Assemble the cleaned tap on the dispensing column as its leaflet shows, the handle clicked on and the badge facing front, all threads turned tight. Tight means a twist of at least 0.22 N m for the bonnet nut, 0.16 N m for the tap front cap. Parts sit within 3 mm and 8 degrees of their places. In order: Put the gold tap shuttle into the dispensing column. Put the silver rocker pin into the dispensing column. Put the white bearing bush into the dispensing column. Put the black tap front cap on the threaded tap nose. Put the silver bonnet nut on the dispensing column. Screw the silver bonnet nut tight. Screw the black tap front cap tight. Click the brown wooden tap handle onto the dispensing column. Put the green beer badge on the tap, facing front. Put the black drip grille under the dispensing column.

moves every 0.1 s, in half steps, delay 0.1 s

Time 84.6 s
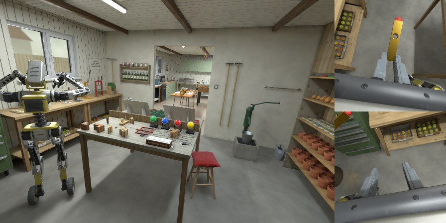C516 R156574732436574520529500596050e241581743 L111574711526574562592500461015e048579650

B539500482
B542500480
B544499478
B547498477
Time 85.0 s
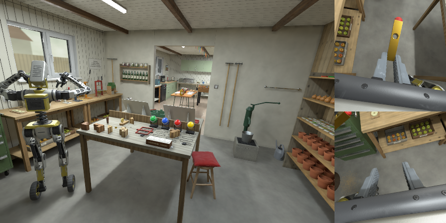C516 R155574748437574523535500594050e240581754 L108574730529574560590500456015e042579672

B550499476
B553499474
B555499473
R502500501 B557498472
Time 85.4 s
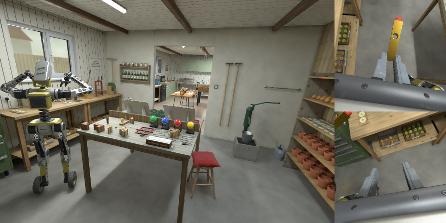C516 R155574769439574528541500591050e240581769 L107574754534574558586500450015e036579702

B560498471
L502500501 B562498470
B564499470
B566499469
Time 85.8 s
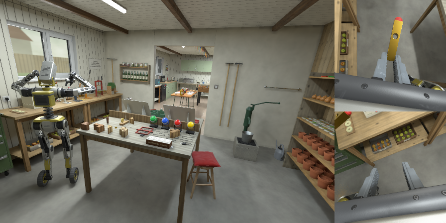C516 R157574795442574533549500587050e242581787 L108574784539575554582500442015e033579738

B567498467
B569497466
B570497466
B572498466
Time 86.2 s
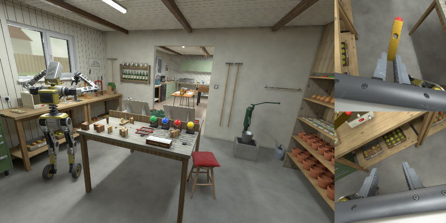C516 R161574823445574539558500582050e245581806 L111574817544574550575500434015e032579779

B573498465
B574498464
B574498464
B575497464
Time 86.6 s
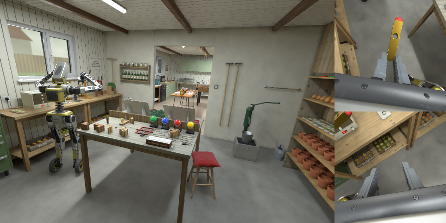C516 R169574853450574544566500575050e251581827 L119574852549574545568500427015e036579823

B575497464
B576497463
B576498463
B576498463
